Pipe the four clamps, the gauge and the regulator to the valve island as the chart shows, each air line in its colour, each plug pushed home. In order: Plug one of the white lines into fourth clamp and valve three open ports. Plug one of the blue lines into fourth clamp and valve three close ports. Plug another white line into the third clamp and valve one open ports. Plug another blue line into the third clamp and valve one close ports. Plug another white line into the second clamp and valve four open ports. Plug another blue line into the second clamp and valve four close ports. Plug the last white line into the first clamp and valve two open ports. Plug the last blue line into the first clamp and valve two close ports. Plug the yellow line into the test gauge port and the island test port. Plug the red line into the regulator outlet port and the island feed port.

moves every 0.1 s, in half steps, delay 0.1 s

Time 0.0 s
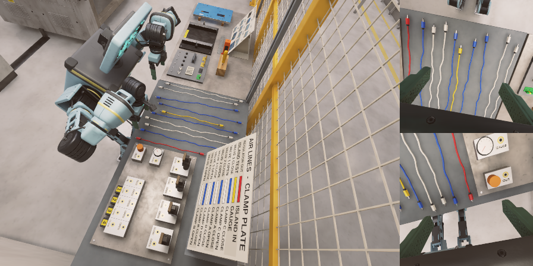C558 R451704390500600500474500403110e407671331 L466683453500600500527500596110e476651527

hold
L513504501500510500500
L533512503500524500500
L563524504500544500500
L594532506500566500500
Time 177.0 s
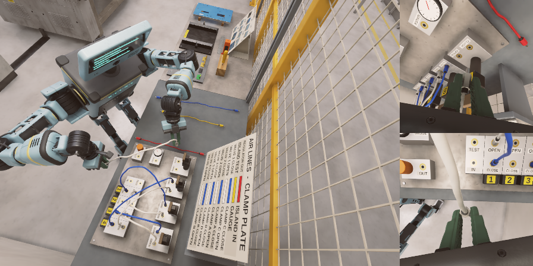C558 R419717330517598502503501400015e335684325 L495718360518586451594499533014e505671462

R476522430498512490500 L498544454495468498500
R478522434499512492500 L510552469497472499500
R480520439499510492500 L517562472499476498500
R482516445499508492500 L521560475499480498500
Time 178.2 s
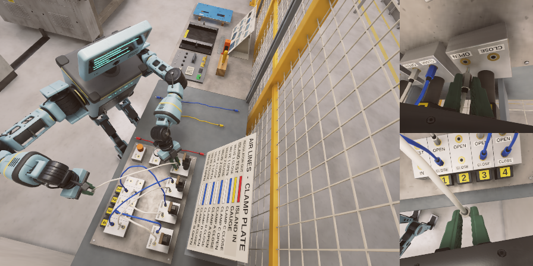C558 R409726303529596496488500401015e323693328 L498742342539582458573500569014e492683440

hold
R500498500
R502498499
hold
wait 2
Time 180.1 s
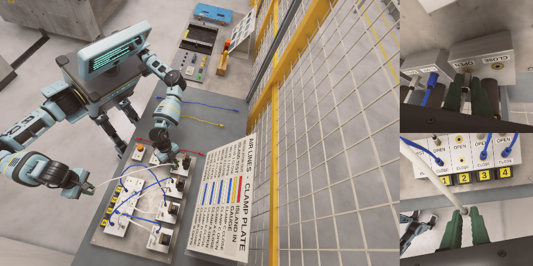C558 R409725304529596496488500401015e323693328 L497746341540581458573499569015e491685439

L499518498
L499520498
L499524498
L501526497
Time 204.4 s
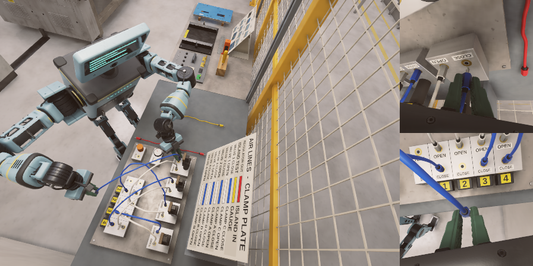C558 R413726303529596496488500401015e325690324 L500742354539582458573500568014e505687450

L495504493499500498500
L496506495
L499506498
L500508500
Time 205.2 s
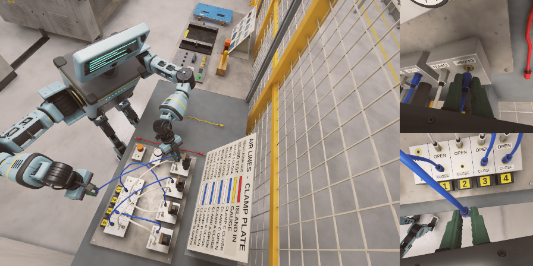C558 R413726303529596496488500401015e325690324 L500744353540581457573500568014e504688449

R502500499 L500520500503500501500
L502524499
L501522497
L501520497
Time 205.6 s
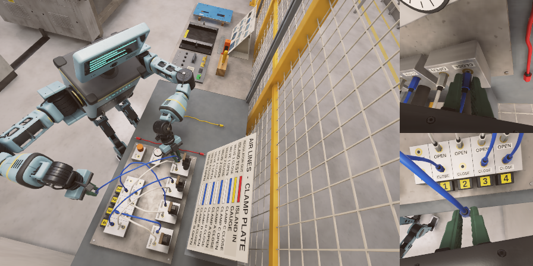C558 R413726303529596496488500401015e325690324 L500746353540582458573500568015e504689448

L501524497
L502528499e499504498
L500532500e499506496
Re496496501 L500528500e500510496
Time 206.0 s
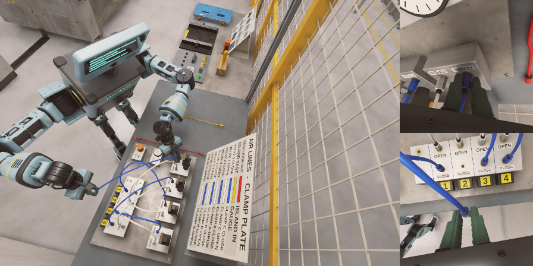C558 R413726303529596496488500401015e325690324 L500748353540581457573500568015e504690448

L500534500
R503502497 L501502497500500500500
L501500497503500503500
L501500497
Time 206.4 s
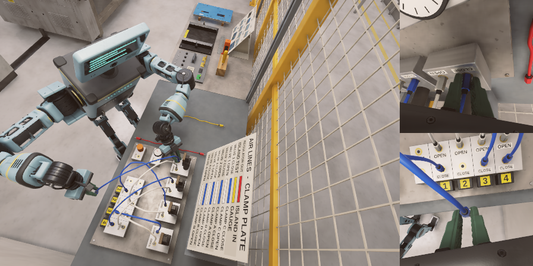C558 R413726303529596496488500401015e325690324 L500748353541580456573500568015e504690448

hold
hold
hold
L499502498501500502500
R502502499500502496500 L500500500501500502510
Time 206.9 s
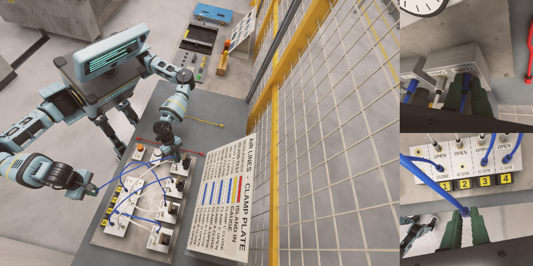C558 R413726303529596496488500401015e325690324 L500748353540581458573500569014e504690448

R504504499500502494500 L496500501500500500509
R504504499499502492500 L491496505500500500508
R504504500498504488500 L474486516
R506504500499504485500 L460476530
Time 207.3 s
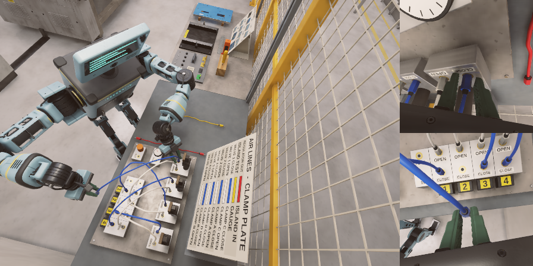C558 R414727302533594495486500401015e324691325 L498747354540582458573500569025e504689448

R508506499499504485500 L455466540e505466519
R510506498499504485500 L462460548500502500506
R512506498498504484500 L486454559503508503500
R513506500496504484500 L511446570510516509505
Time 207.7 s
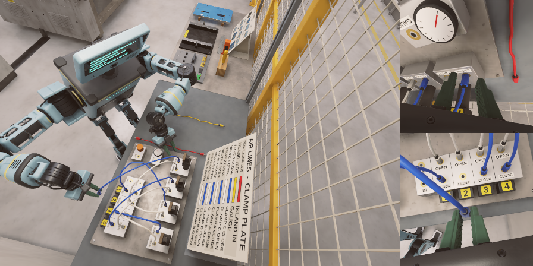C558 R416728302543590493483500401015e320693326 L490740363539582457574500567031e506683453

R513508500497504486500 L536438591520532514500
R513508500498502488500 L549430608528548517506
R512508498498502488500 L553432613533558520500e529484617
R512508498498504490500 L550438605534562517504e517494586
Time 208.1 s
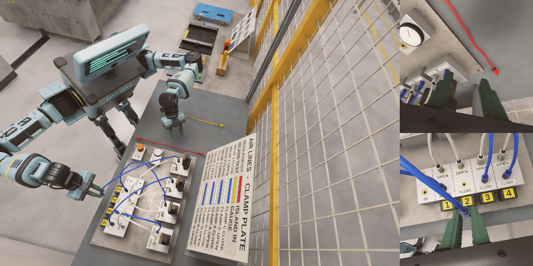C558 R419729302552585490481500402015e317695327 L498726383520591463589499545042e514679473

R512508498500502494500 L546448596537566514500e509500552
R516510496500502496500 L545460588541570508503e503500520
R518512496 L540468575544576503500e497492497
R519512495499500498500 L536474563544580497503
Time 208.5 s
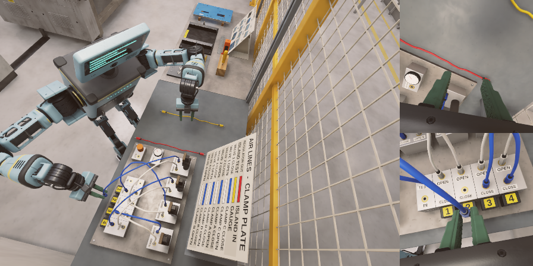C558 R422731301555582488479500402015e317696327 L508716403500599486600499497049e517678487

R522516496 L533480554541584491500e489476476
R526518495 L531482548539584484500e482456487
R530520493 L529484545535584479500e483456500
R534522494 L527484543531584474505e489470510
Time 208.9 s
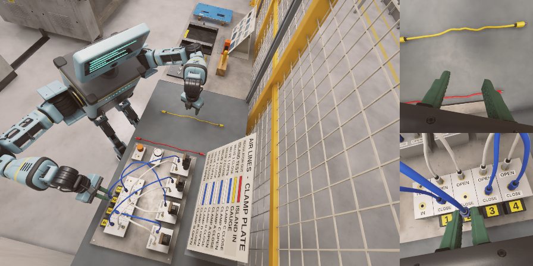C558 R427735300556582488479500402015e321695325 L516712414510599513580500440052e514672484

R536524493 L523488540525582469500e497484527
R537524495 L522490537520578469500e500490540
R530520495 L519490529514566474500
R522516496 L513494519508548480500
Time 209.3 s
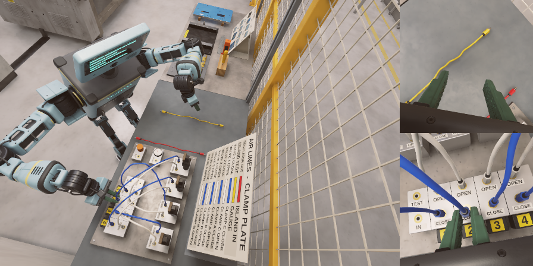C558 R433739298556582488479500402015e328695323 L520709421537592515539500408057e513668489

R512508498 L506496511504528488500
R504504499
L500500500499502498500
R500500500
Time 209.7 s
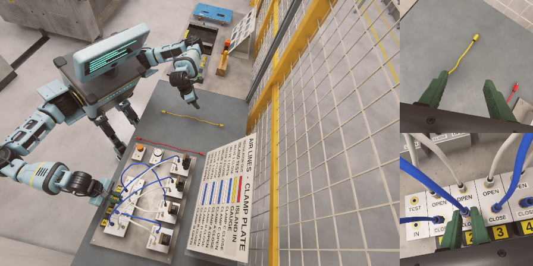C558 R436741298556582488479500402015e331695322 L522708424549587508515501401057e514668495

hold
R501502502
R500504504499500498500
R500508504
R498510501
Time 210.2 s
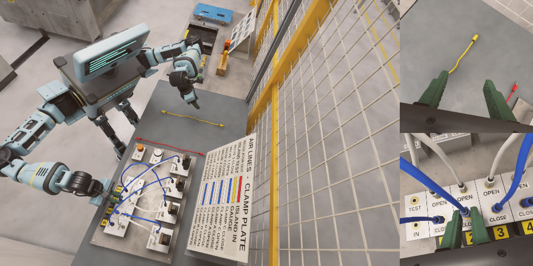C558 R437742298556582488479500402015e331695322 L522708424549587508515500401057e514668495

R500512500
R500512500
R500512500
R500512500
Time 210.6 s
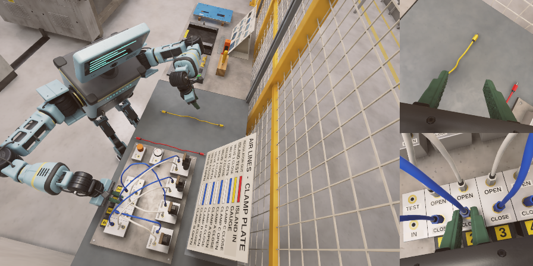C558 R436744298556582488479500402015e331696322 L522708424549587508516500401057e514668495

R500514500
R500516500
R500518500
R500520500
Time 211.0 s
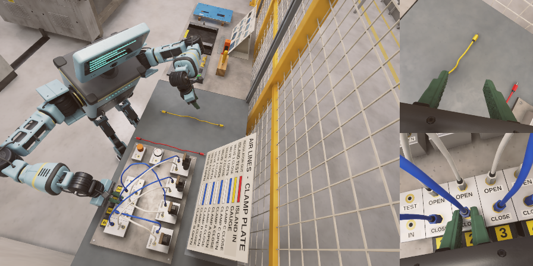C558 R436746298557581488479500402015e330697322 L522708424549587508516500401057e514668495

R500524500
R500528500
R500530500
R501528502
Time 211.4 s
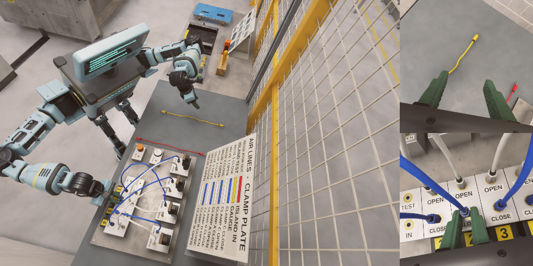C558 R436747298558581487479499402015e330697322 L522708424549587508516500401057e514668495

R501532502
R501502497501500502500
R500502500
R500502500501500504500
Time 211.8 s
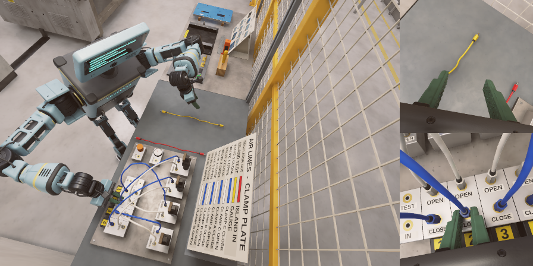C558 R436747298558580487479499402015e330698322 L522708424549587508516500401057e514668495

hold
hold
hold
R501502502501500502510
hold
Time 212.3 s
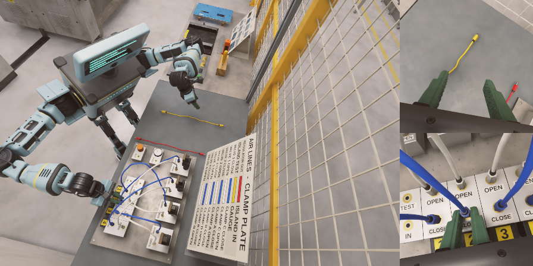C558 R436747298557581487479500402015e330697322 L522708424549587508516500401057e514668495

R499502503501500502508
R496498501
R492494501
R474484503
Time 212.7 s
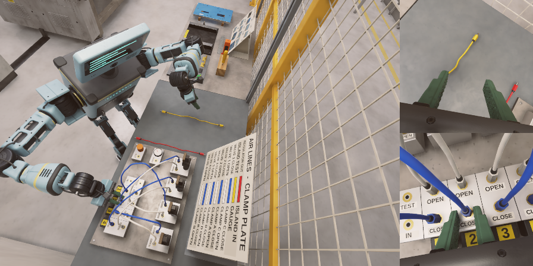C558 R436747299556582488479500402023e330697322 L522708424549587508516500401057e514668495

R456474508500500500504
R442464511
R437460515501498502505
R447460535503498509500
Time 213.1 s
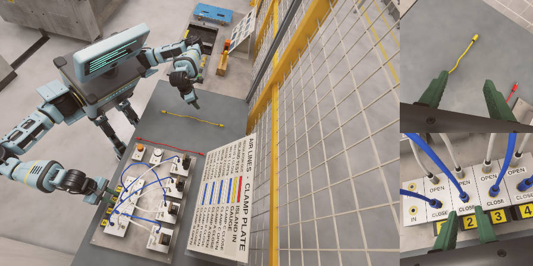C558 R428742300557581487479500402027e322698325 L522708424549587508516500401057e514668495

R462462563505500519507
R478460602506500532500
R489460636508500546507e566452478
R497462653509500552500e600434471
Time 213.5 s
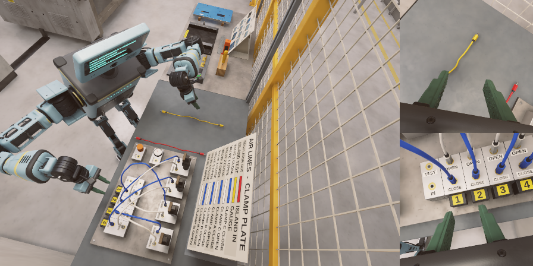C558 R419735310549587490479500402040e318696326 L522708424549587508516500401057e514668495

R501466658510498556507e630426475
R504470661510498556500e649420487
R505470658510498556504e660420505
R507476634509500548500e641434518
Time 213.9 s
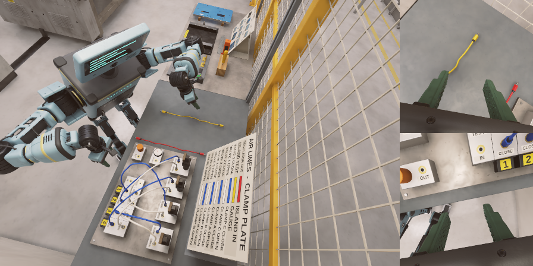C558 R419728343514599497480500402054e343681321 L522708424549587508516500401057e514668495

R506484602507500536500
R503490559503500520500
hold
hold
